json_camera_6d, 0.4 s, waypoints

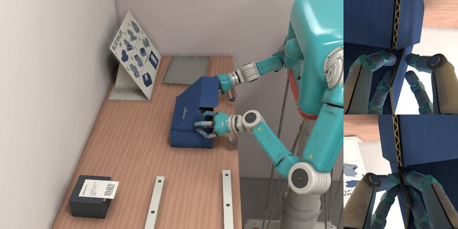R 127 -94 1736, -93 37 6, -15 -22 -96, 3, tips 0 -8 122, 8 0 123, 0 8 123, -10 0 123. L 103 39 1549, -85 5 53, -2 99 -12, 22, tips 0 18 123, 17 0 124, 0 -17 123, -18 0 123. Base. Camera 1928, -4 -82 -58
{"right": {"position": [0.127, -0.094, 1.736], "rotation": [0.346, 0.902, -0.258, -0.154, -0.217, -0.964], "gripper": 0.003, "thumb": [0.000, -0.008, 0.122], "index": [0.008, 0.000, 0.123], "middle": [0.000, 0.008, 0.123], "ring": [-0.010, 0.000, 0.123]}, "left": {"position": [0.103, 0.039, 1.549], "rotation": [0.529, 0.109, 0.842, -0.015, 0.993, -0.119], "gripper": 0.022, "thumb": [0.000, 0.018, 0.123], "index": [0.017, 0.000, 0.124], "middle": [0.000, -0.017, 0.123], "ring": [-0.018, 0.000, 0.123]}, "base": [0.000, 0.000, 0.000]}

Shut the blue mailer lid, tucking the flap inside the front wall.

{"right": {"position": [0.126, -0.091, 1.737], "rotation": [0.354, 0.900, -0.255, -0.156, -0.212, -0.965], "gripper": 0.000, "thumb": [0.000, 0.000, 0.118], "index": [-0.009, 0.003, 0.112], "middle": [-0.001, -0.010, 0.112], "ring": [0.006, 0.003, 0.114]}, "left": {"position": [0.153, 0.049, 1.523], "rotation": [0.612, 0.057, 0.789, 0.092, 0.986, -0.142], "gripper": 0.060, "thumb": [0.000, 0.037, 0.124], "index": [0.037, 0.000, 0.124], "middle": [0.000, -0.037, 0.123], "ring": [-0.037, 0.000, 0.123]}, "base": [0.000, 0.000, 0.000]}
